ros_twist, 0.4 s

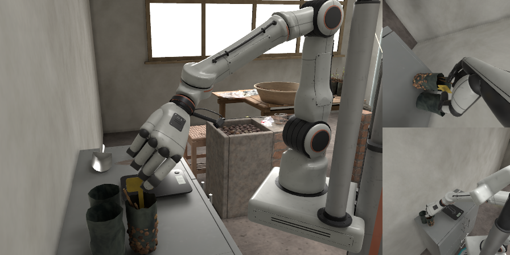R 339 492 957, 51 33 -79, -54 84 0, 18, tips 24 39 154, 24 94 156, 9 62 106, -14 57 93, -30 55 85. Camera -86 990 1297, 48 -82 -30, -87 -50 -1

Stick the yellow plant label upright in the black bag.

twist: {linear: {x: -0.062, y: -0.040, z: 0.128}, angular: {x: 0.00, y: 0.00, z: 0.00}}
gripper: {position: 0.018}
thumb: {thumb_x: 0.000, thumb_y: 0.000, thumb_z: 0.000}
index: {index_x: 0.000, index_y: 0.000, index_z: 0.000}
middle: {middle_x: 0.000, middle_y: 0.000, middle_z: 0.000}
ring: {ring_x: 0.000, ring_y: 0.000, ring_z: 0.000}
little: {little_x: 0.000, little_y: 0.000, little_z: 0.000}
